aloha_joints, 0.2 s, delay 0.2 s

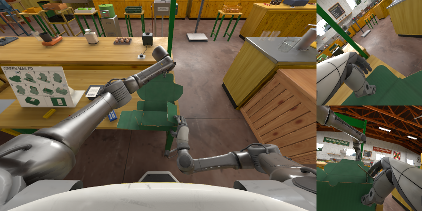R joints 25 40 -95 115 -63 -93 135, 448 -95 875, 76 29 -59, 65 -38 66, 70, tips 12 9 134, 26 95 135, 6 94 135, -11 89 131. L joints 69 7 -49 51 33 -62 37, 838 -60 969, 4 -1 -100, -96 28 -4, 45, tips 14 -21 134, 25 -82 135, 6 -81 136, -11 -82 131. Torso joints 771. Base. Head 0 52. Camera 131 -1 1463, 62 0 -78, 0 -100 0
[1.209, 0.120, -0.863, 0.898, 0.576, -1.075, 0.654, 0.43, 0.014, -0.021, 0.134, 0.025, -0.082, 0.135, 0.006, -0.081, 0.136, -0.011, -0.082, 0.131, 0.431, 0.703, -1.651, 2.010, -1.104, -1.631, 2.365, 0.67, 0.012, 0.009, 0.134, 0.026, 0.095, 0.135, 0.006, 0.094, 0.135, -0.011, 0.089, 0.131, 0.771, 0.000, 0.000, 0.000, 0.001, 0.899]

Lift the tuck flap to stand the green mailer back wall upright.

[1.156, 0.151, -0.885, 1.010, 0.538, -1.105, 0.710, 0.43, 0.014, -0.020, 0.134, 0.025, -0.081, 0.135, 0.006, -0.081, 0.136, -0.011, -0.082, 0.131, 0.431, 0.703, -1.651, 2.006, -1.101, -1.630, 2.367, 0.53, 0.011, 0.013, 0.134, 0.025, 0.090, 0.135, 0.006, 0.092, 0.135, -0.011, 0.089, 0.131, 0.770, 0.000, 0.000, 0.000, 0.003, 0.899]
